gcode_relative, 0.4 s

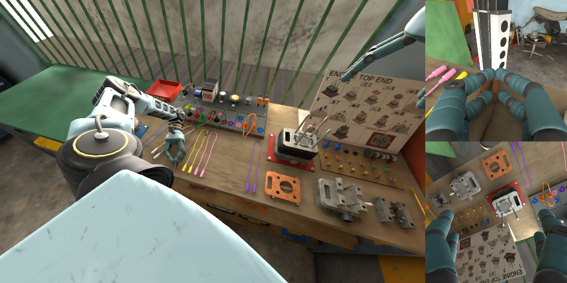R 548 -25 1228, 0 0 -100, 0 100 0, 112, tips 19 -66 131, 19 66 131, -19 66 131, -19 -66 131. L 218 380 847, -68 -69 -26, -71 70 0, 0, tips 19 6 132, 19 -8 131, -19 -12 131, -19 10 131. Base. Head 43 54. Camera 108 52 1400, 43 40 -81, 68 -74 0

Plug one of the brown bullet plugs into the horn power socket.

T1 G91 G1 X-0.3 Y-0.4 Z-0.1
T2 G91 G1 X-0.4 Y1.0 Z-2.7
T2 M100 (thumb) 0.0 -3.2 -1.6
T2 M100 (index) 0.0 2.5 -1.5
T2 M100 (middle) 0.0 6.6 -1.9
T2 M100 (ring) 0.0 -7.5 -1.8
